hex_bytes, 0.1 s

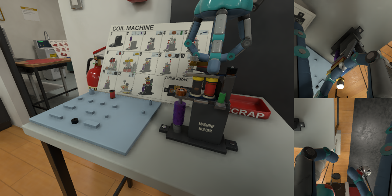R 355 -40 116, 0 100 0, 42 0 -91, 27, tips 0 -20 111, 94 0 110, 0 20 111, -94 0 110. L 126 43 266, 0 100 -1, 92 0 -38, 10, tips 0 12 110, 87 0 116, 0 -11 110, -87 0 116. Base. Head 22 24. Camera 212, 0 41 91, 100 0 0

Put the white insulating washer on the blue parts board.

800800800800800800C9F8008008008008008008008008008008008007FD7FD7D4800800800FFF800800800800800800800800800800800800800800800800800
